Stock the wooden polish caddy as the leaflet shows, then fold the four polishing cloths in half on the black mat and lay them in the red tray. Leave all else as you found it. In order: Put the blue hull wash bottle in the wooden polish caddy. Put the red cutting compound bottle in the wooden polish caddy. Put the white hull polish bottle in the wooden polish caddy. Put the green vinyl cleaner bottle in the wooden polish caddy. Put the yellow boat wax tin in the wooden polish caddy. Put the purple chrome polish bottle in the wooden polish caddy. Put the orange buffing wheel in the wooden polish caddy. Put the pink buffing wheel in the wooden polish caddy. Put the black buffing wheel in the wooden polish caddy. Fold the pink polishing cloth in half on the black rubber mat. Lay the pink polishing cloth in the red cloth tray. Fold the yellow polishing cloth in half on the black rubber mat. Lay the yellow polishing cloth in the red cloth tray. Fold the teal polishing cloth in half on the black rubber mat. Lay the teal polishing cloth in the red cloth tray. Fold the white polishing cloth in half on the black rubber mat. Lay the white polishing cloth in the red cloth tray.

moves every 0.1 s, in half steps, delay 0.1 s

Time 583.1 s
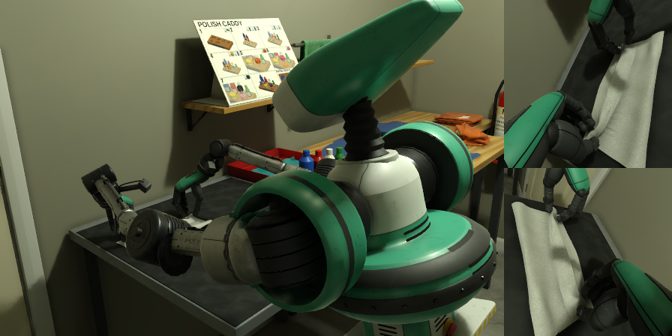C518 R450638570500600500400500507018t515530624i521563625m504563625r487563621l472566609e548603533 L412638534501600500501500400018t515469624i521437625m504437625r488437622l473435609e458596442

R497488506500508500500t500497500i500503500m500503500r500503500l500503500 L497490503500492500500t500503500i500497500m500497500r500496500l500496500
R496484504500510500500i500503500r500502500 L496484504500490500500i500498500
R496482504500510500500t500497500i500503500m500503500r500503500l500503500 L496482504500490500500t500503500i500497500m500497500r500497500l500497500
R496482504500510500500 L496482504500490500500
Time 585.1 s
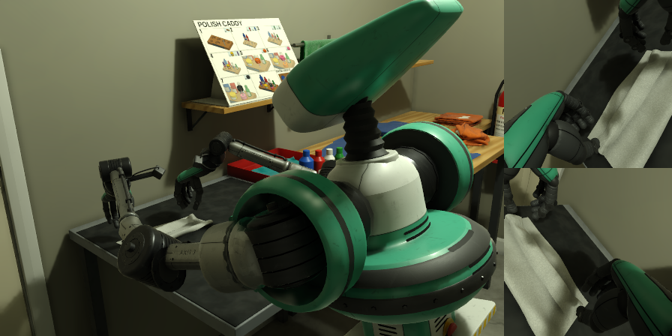C518 R452632568498600501410498543019t516532623i521565625m504567625r487566622l472568609e554606536 L414632532499600501538501407019t516468623i521435625m504434625r488434622l472432609e454603434

R516504485500520500500t499498501i500500501r500498500 L517502486501480501500t499502501i500499501r500502500
R515504486500520500500i500499500m500498500r500497500l500497500 L515504486500480500500t500501500i500499500r500503500l500503500
R513506488500518500500t500505499i500496499 L513506488500482500500t501494499i500504499m500502500
R512506489500516500500t500500501i500497500m500499500 L512508489501486499500t500499500i500503500
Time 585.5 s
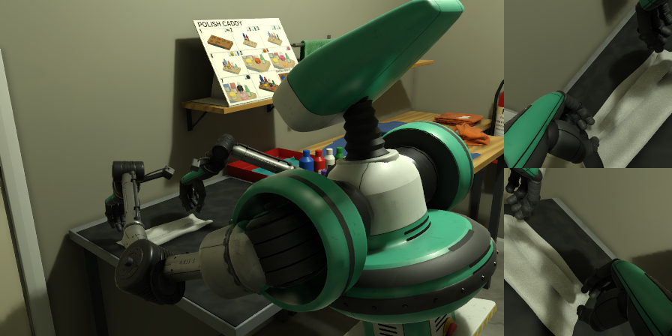C518 R455633565498600502417498556018t515531624i521563625m504564625r487562622l472564609e556609535 L417633530498600501551502414018t515468624i521436625m504435625r488438622l472436609e454608430

R510512490t500502500i500499500 L510512490500490500500t500498500i500501500m500501500
R507516493501504499500t501509497i499495498m500497499 L506514495t501490497i500505499m500503499
R504514496t500501500i500499500m500500501 L503516497t500501500i500501500m501500500
R501514499t501506498i500497499m500499499 L501514499t500494498i500504499m500502499
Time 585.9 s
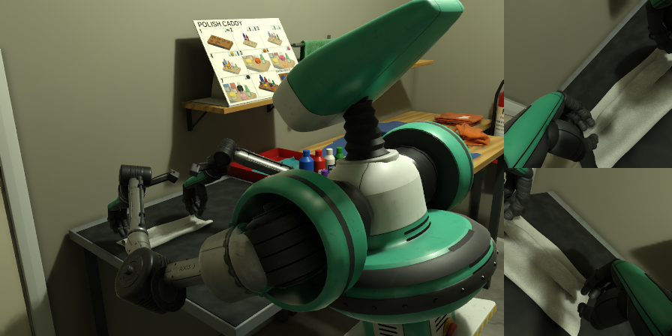C518 R457636564499600502420497560008t516538623i521559624m504563625r487562622l472564609e558611535 L418636528498600501555502416007t516461622i521440624m504438624r488438622l472436609e455611429

R500512500t501509497i500495499m500498499 L501512499t499507502i500498501m500501501
R500510500t500496501i500502501m500498500 L501510499t500501500i499500500m500500501r500504500l500504500
R501510499 L501510499t500496499i500502499m500501500
R501510499 L500510500t500503501i500499500m500501500r500499500l500499500
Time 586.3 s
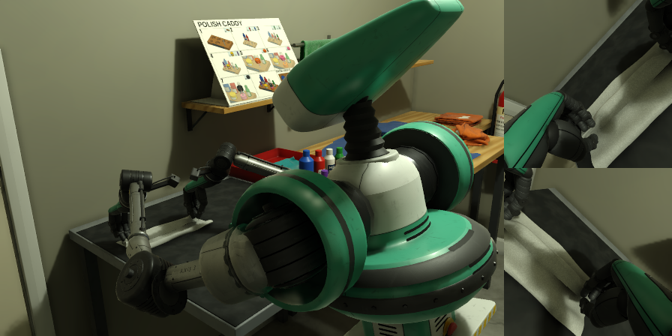C518 R457638564499600502420498560009t516536623i521560625m504561625r487562622l472564609e558612535 L418638528498600501555502416010t516463623i520440625m504438625r488441622l472439609e455612428

R500510500 L500512500i501498501
R499510501 L501514499m500499501
R500508500 L500510500
L500504500
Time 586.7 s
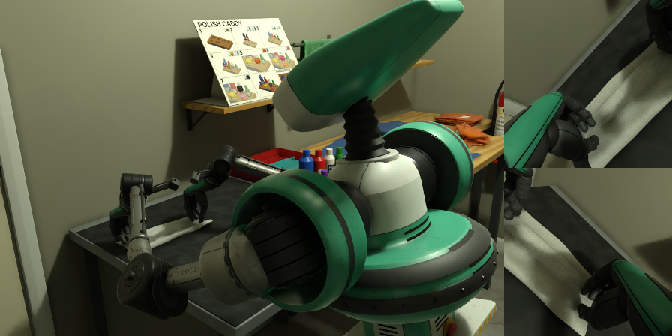C518 R457640564499600502420498560013t515533624i521561625m504561625r487562622l472564609e559613534 L418640528498600501555502416014t515467624i521438626m504439625r488438622l472436609e455612428

hold
R500502500
Lm500499501
Li499501500
Rt500497501i500503500m500503501r500502500l500502500 Lt500503500i499499500m500497501r500498500l500498500
R499502501t500496501m500504501 L499502501m500496501
R497502503t500495501i500504500m500505501r500503500l500503500 L497502503i500497500m500495500r500498500l500498500
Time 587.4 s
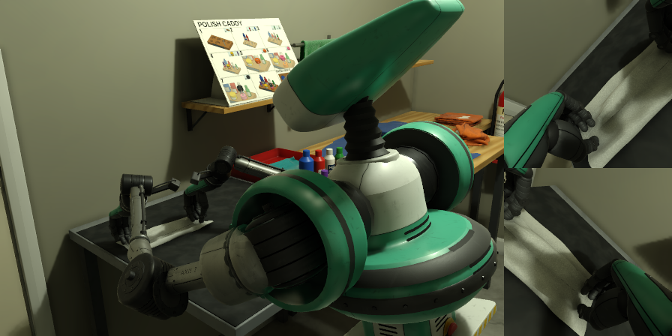C518 R457640564499600503420497560016t515532624i521562625m504562625r487563622l472565609e559613534 L418640528498600501555502416016t515469624i521438625m504438625r488437622l472434609e456612428

R496502504t500493500i500506500m500506500r500503500l500503500 L496500504t500503500i500496500m500493501r500497500l500497500
R496502504i500504500r500502500 L496500504
R496502504t499491500i500507500m500507500r500504500l500504500 L496500504t500504500i500496500m499493501r500496500l500496500
R497502506t499492500 L496500504m499494500
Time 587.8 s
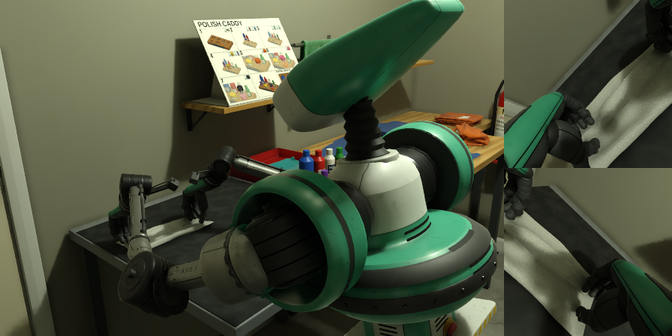C518 R456640564499600502420498560024t515528624i521567625m504567625r487566622l472568609e558613534 L418640529498600501555502416023t515472624i521434625m504433626r488434622l472432609e456612429

R497502506t499490500i500508500m500508500r500505500l501505500 Lt500505500i500496500m500493500r500496500l500496500
R497502506t500490500i500507500m500507500r500504500l501504500 L497500503m500495500
R497502506t500490500i500508500m500508500r500505500l500505500 L496500504t500506500i500496500m500494500r500496500l500496500
R498502504t500489500i500508500m500508500r500506500l500506500 L496500504t499506501r500497500
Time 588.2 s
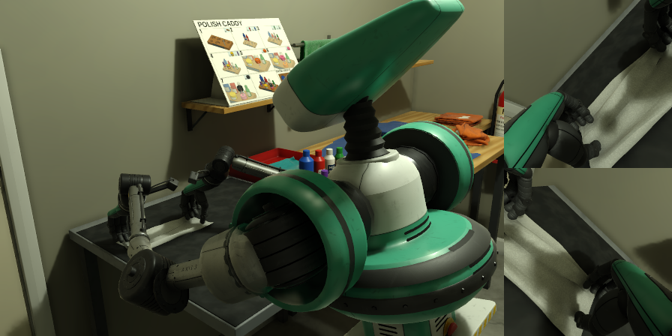C518 R455641566499600502420498560042t515519624i521576625m504576625r487572622l473574610e557612534 L417641530498600501555502416034t516476624i521430625m504426625r488429622l472427609e456611430

R497502503 L497500503t499507501i500496500m500496500r500496500l500496500
R496502504t499490500i500506500m500506500r500505500l500505500 L497500503t499508500i500496500m501500500r500496500l500496500
R497502506 L496500504t499508500i500496500
R497502506t500497500i500505500m500505500r500501500l500500499 L496500504t499507500m500501500r500497500l500497500
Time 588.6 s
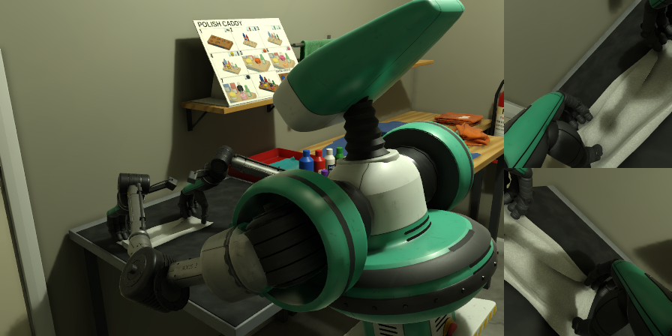C518 R455640566499600502420498560056t515511624i521580625m504582625r487578622l472580610e556612534 L416640530498600501555502416044t515482624i521426625m504423625r488425622l472423609e456611430

R497502506t500501500i500502500m500501500l500500499 L497500503t499506500i500497500m500499500r500497500l500497500
R497502506m500500501r500503500l500503500 L497500503t499506500i500497500m500497500r500496500l500496500
R496502504t500501501i500502501r500505500l501504500 L496500504t500505499i500496500m500497500r500496500l501496500
R496502504t500498501i500504501m500501501r500507500l500507500 L496500504t500504499m500497500r500497500
